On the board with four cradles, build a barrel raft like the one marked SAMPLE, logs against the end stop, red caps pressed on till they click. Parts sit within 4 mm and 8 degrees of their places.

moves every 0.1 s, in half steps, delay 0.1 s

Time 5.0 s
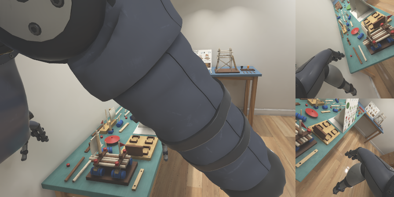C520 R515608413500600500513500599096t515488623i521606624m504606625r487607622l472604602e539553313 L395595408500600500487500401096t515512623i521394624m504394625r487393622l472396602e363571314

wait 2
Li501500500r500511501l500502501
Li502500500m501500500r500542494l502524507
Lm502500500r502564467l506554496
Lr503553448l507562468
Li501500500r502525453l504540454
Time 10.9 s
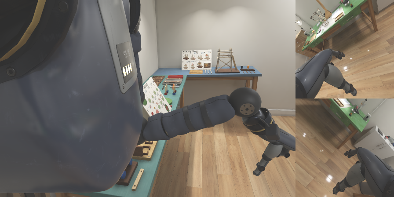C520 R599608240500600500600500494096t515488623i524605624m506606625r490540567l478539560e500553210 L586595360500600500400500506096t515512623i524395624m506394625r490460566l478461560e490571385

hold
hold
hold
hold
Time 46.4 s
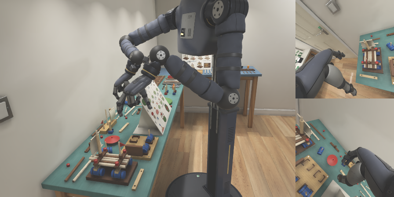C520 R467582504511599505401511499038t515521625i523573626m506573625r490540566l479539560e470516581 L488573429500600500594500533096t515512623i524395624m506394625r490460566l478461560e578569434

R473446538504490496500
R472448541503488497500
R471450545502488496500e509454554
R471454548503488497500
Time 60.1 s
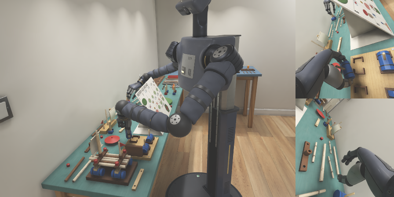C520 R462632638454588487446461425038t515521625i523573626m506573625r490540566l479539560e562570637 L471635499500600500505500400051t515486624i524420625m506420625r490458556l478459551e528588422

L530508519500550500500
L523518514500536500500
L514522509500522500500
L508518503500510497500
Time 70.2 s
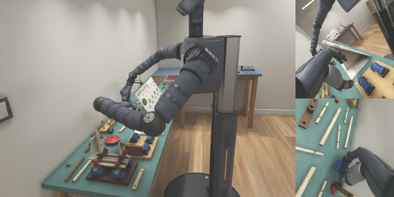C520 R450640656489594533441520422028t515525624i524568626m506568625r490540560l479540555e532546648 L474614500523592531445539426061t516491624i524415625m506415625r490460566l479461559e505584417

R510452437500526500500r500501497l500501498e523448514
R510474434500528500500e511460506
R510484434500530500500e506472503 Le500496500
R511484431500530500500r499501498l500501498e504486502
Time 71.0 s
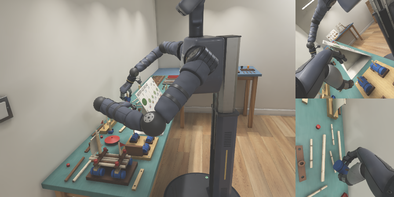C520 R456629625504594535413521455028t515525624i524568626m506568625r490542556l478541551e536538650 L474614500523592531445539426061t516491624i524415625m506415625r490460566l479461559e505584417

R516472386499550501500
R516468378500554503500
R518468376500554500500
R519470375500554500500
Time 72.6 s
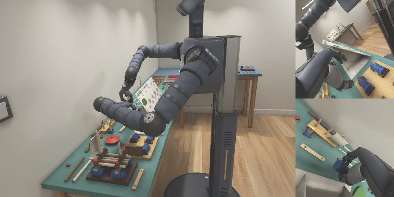C520 R466614563529594519410520540028t515525625i524568626m506568625r490543556l478541551e494540619 L474614499522592532446539425061t516491624i524415625m506415625r490460566l479461559e506584417

R500500497 L500500497 B501500544
L500500494 B501500556
R500498494 B500500560
R500498497 B500500556
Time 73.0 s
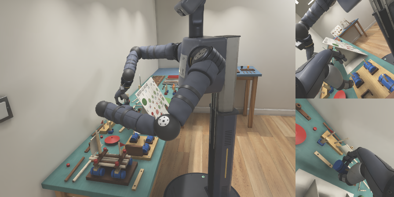C520 R459614544526594524405520525028t515525625i524568626m506568625r490543556l478541551e479540604 L477614482517592535459539418061t516491624i524415625m506415625r490460566l479461559e522584406

B501500545
B501500529
B500500512
R500502506 L498500504
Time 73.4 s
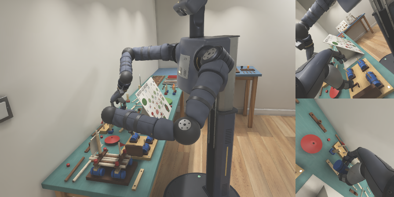C520 R457614532523594526403520516028t515525625i524568626m506568625r490543556l478541551e470540594 L481614473514592537467539414061t516491624i524415625m506415625r490460566l479461559e532584401

hold
hold
hold
hold
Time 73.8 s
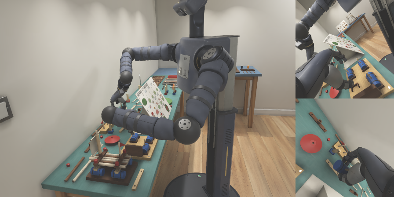C520 R457614533523594526403520516028t515525625i524568626m506568625r490543556l478541551e471540594 L481614474514592536467539414061t516491624i524415625m506415625r490460566l479461559e532584401

R507508472500502500500 L523482493
R514518441500504500500 L549460488
R522528410500506500500 L573444480
R525534391500508500500e480530386 L588432475
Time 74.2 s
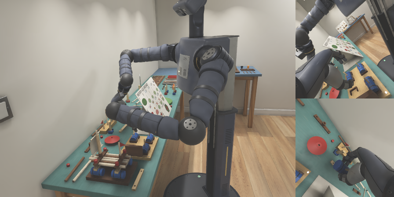C520 R460618522524594525404520519028t515525625i524568626m506568625r490543556l478541551e467544582 L490606471513592536467538414061t516491624i524415625m506415625r490460566l479461559e539582395

R526536382500508500500 L595426474
R526536382500508500500 L596424475e572454446
R527538387500508500500 L595426476e572446451
R525540391499508501500 L586432479e567446458
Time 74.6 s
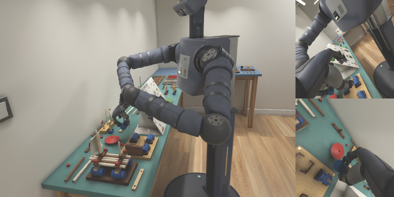C520 R465626496527593524405520525028t515525625i524568626m506568625r490543556l478541551e467552554 L511590465513592536467538414061t516491624i524415625m506415625r490460566l479461559e555572383

R522546410499506501500 L567448482
R516550434499504501500e529548436 L546464488
R508550461e527556465 L523482495
R502544482e522552488
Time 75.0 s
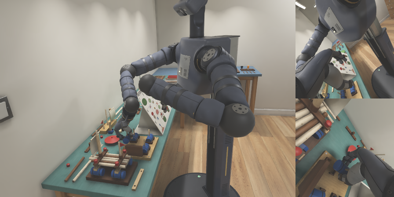C520 R469637480527593523406520529028t515525625i524568626m506568625r490543556l478541551e474563539 L522582462513592536467538414061t516491624i524415625m506415625r490460566l479461559e564565378

R500526497
L499500501
R500502500
R500500500
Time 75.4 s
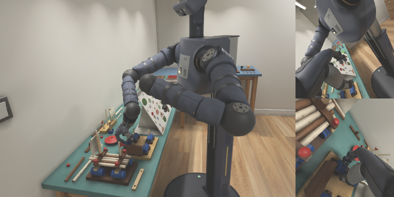C520 R469640480527594523406520528028t515525625i524568626m506568625r490543556l478541551e475566539 L522582463514592536467539414061t516491624i524415625m506415625r490460566l479461559e563565378

R500500500497500500500
R502502496487500501500
R505506493480500502500
R502508496486500502500
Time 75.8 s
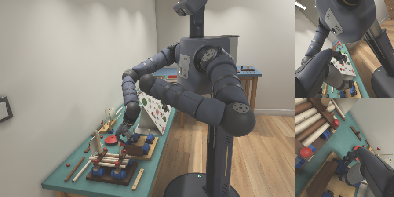C520 R470641478526595515406521527028t515525625i524568626m506568625r490543556l478541551e474567542 L522582463514592536467539414061t516491624i524415625m506415625r490460566l479461559e563565378

R500510500
R501506504
R504502507
R501504504509500498500
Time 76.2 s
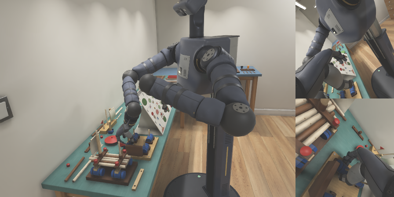C520 R470642478526596513406522526028t515525625i524568626m506568625r490543556l478541551e474568543 L522582463514592536467539414061t516491624i524415625m506415625r490460566l479461559e563565378

R499508499517500495500e514510471
R499514496514500495500e517518474
R499516496t502515497i499491499m500494498e515522487
R499510499503500500500t501505499i500497499m500498499
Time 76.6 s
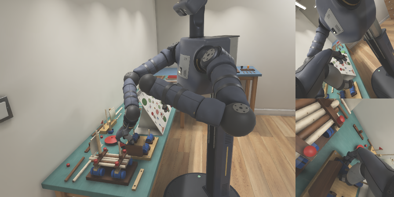C520 R470644478528593522407522528028t516524625i523567626m506567624r490543556l478541551e477571539 L522582462514592536467539414061t516491624i524415625m506415625r490460566l479461559e563565378

Rt500500499i500501500m500502501
Rt500499499i500503499m500504501
R501506499t500498500i500505500m500506502
Rt500498500i500505500m500507502
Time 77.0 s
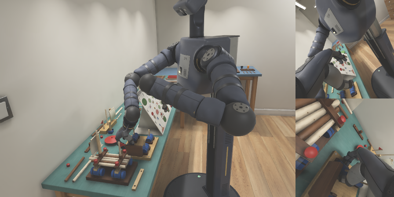C520 R469645478528593522406521528032t516521624i523569625m506566623r490543556l478541551e478572538 L522582463514592536467539414061t516491624i524415625m506415625r490460566l479461559e563565378

hold
Ri500503500m501508502
Ri500501500m501509503
Rm501510503
Rm501511503
Ri500499500m501511504
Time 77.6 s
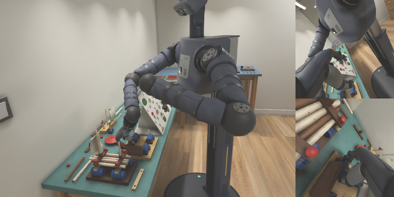C520 R470644478528593522406521528037t516519624i523573625m506569623r490543556l478541551e478572538 L522582463514592536467539414061t516491624i524415625m506415625r490460566l479461559e563565378

Rm501512504
Rm502512504
R498504504m502513504
R498502507t499505500i500496500m501509504r500497510l501498509e499510511
Rt499506500i500495500m500505502e502512511
Ri500495500m499503501r500498509
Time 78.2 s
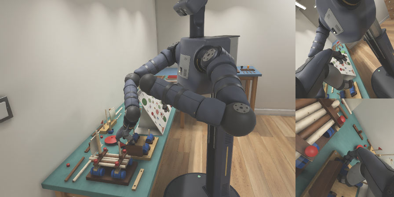C520 R470644478528593522406521528033t515523624i523571625m507570624r490540563l479539557e478573539 L522582463514592536467539414061t516491624i524415625m506415625r490460566l479461559e563565378

Rt500505500i501500500m499503501
Rt500503499i500498499m499501501
Rt501509498i499495499m500498501r500500498l500500499
Rt501515496i499491498m500495500r500500497l500500497
